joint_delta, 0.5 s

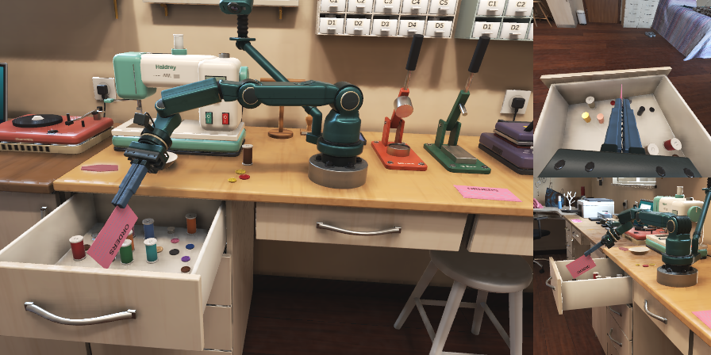R joints 33 82 23 57 59 93, 501 -149 196, 72 40 -57, 50 -87 2, 1. Camera 733 558 532, -61 -70 -37, -76 65 3

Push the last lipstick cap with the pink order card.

R425467615610197533502
